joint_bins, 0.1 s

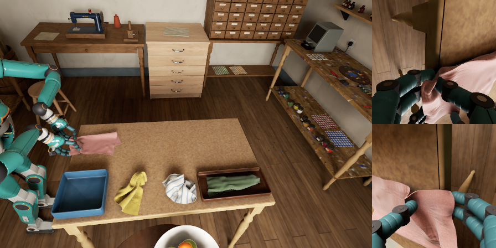R joints 74 43 -86 117 -144 72 99, 444 -49 12, 50 14 -85, -86 1 -51, 46, tips 0 -32 145, 12 31 147, -12 31 147. L joints 67 42 -79 120 -147 79 96, 425 45 13, 50 -14 -85, 86 1 51, 0, tips 0 6 141, 12 -6 144, -12 -7 144. Torso joints 484. Base. Camera 896 -891 1000, 14 71 -69, 99 -13 7

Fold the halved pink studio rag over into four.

127 128 128 129 125 129 129 96 128 128 128 128 128 128 128 128 128 128 128 128 128 129 128 128 1 128 127 127 128 129 127 128 129 127 128 128 128 128
